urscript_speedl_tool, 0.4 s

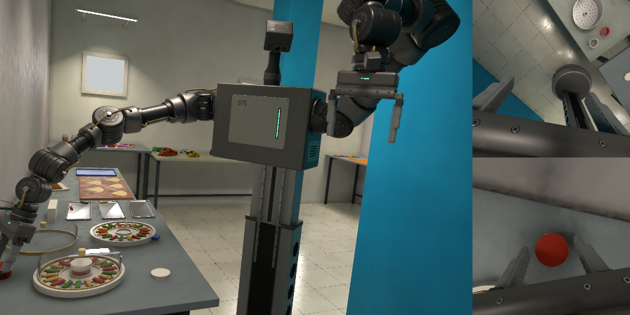R -598 468 953, -25 92 -29, -76 0 65, 68. L 254 23 743, 0 100 0, -87 0 49, 110. Base. Camera 509, 1 13 99, 100 -9 0

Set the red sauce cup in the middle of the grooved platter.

speedl(in_tool([-0.013, -0.001, 0.025, 0.00, 0.00, 0.00]), a=5) # right
rq_move(97) # right
speedl(in_tool([0.000, 0.000, 0.000, 0.00, 0.00, 0.00]), a=5) # left
rq_move(0) # left
set_base([0.000, 0.000, 0.000])
